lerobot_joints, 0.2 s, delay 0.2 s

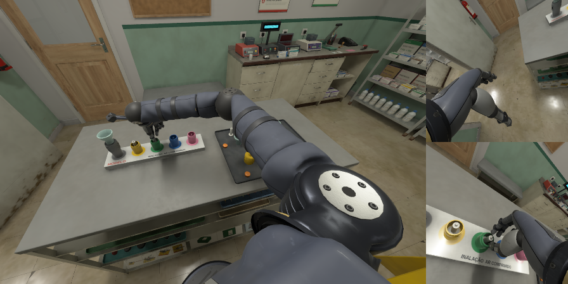R joints 87 26 -97 73 52 -78 90, 692 -183 108, 1 0 -100, 81 -58 1, 17, tips 14 27 125, 24 58 126, 6 60 125, -10 41 61, -22 40 55. L joints -30 68 72 118 84 -98 7, 349 506 295, 0 0 -100, -100 0 0, 96, tips 15 12 123, 21 -106 124, 4 -106 125, -13 -107 122, -28 -104 102. Torso joints 730. Base. Head -41 45. Camera 112 -53 584, 54 -46 -70, -65 -76 0
{"right_j1.pos": 86.8, "right_j2.pos": 25.6, "right_j3.pos": -97.0, "right_j4.pos": 73.3, "right_j5.pos": 51.7, "right_j6.pos": -78.5, "right_j7.pos": 90.4, "right_grip.pos": 18, "right_thumb_x.pos": 14.3, "right_thumb_y.pos": 27.1, "right_thumb_z.pos": 124.5, "right_index_x.pos": 24.2, "right_index_y.pos": 58.2, "right_index_z.pos": 126.0, "right_middle_x.pos": 5.8, "right_middle_y.pos": 59.7, "right_middle_z.pos": 125.3, "right_ring_x.pos": -10.1, "right_ring_y.pos": 40.9, "right_ring_z.pos": 60.7, "right_little_x.pos": -21.8, "right_little_y.pos": 40.3, "right_little_z.pos": 55.4, "left_j1.pos": -29.6, "left_j2.pos": 67.7, "left_j3.pos": 72.2, "left_j4.pos": 118.2, "left_j5.pos": 84.2, "left_j6.pos": -97.6, "left_j7.pos": 6.9, "left_grip.pos": 100, "left_thumb_x.pos": 15.0, "left_thumb_y.pos": 12.0, "left_thumb_z.pos": 123.1, "left_index_x.pos": 21.1, "left_index_y.pos": -105.7, "left_index_z.pos": 124.2, "left_middle_x.pos": 4.0, "left_middle_y.pos": -106.2, "left_middle_z.pos": 125.3, "left_ring_x.pos": -12.6, "left_ring_y.pos": -106.9, "left_ring_z.pos": 121.5, "left_little_x.pos": -28.2, "left_little_y.pos": -104.4, "left_little_z.pos": 102.2, "t1.pos": 730.1, "forward.pos": 0.0, "left.pos": 0.0, "turn_left.pos": 0.0, "pan.pos": -40.6, "tilt.pos": 44.7}

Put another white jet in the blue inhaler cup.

{"right_j1.pos": 89.5, "right_j2.pos": 38.6, "right_j3.pos": -98.6, "right_j4.pos": 85.0, "right_j5.pos": 52.6, "right_j6.pos": -77.6, "right_j7.pos": 89.1, "right_grip.pos": 42, "right_thumb_x.pos": 15.3, "right_thumb_y.pos": 19.5, "right_thumb_z.pos": 124.6, "right_index_x.pos": 24.0, "right_index_y.pos": 74.9, "right_index_z.pos": 125.0, "right_middle_x.pos": 5.8, "right_middle_y.pos": 74.2, "right_middle_z.pos": 125.2, "right_ring_x.pos": -10.1, "right_ring_y.pos": 39.9, "right_ring_z.pos": 63.7, "right_little_x.pos": -21.8, "right_little_y.pos": 40.3, "right_little_z.pos": 57.3, "left_j1.pos": -29.6, "left_j2.pos": 67.9, "left_j3.pos": 72.2, "left_j4.pos": 118.0, "left_j5.pos": 84.3, "left_j6.pos": -97.6, "left_j7.pos": 6.9, "left_grip.pos": 100, "left_thumb_x.pos": 15.0, "left_thumb_y.pos": 12.0, "left_thumb_z.pos": 123.1, "left_index_x.pos": 21.1, "left_index_y.pos": -105.7, "left_index_z.pos": 124.2, "left_middle_x.pos": 4.0, "left_middle_y.pos": -106.2, "left_middle_z.pos": 125.3, "left_ring_x.pos": -12.6, "left_ring_y.pos": -106.9, "left_ring_z.pos": 121.5, "left_little_x.pos": -28.2, "left_little_y.pos": -104.4, "left_little_z.pos": 102.2, "t1.pos": 729.2, "forward.pos": 0.1, "left.pos": 0.0, "turn_left.pos": 0.0, "pan.pos": -40.6, "tilt.pos": 44.7}
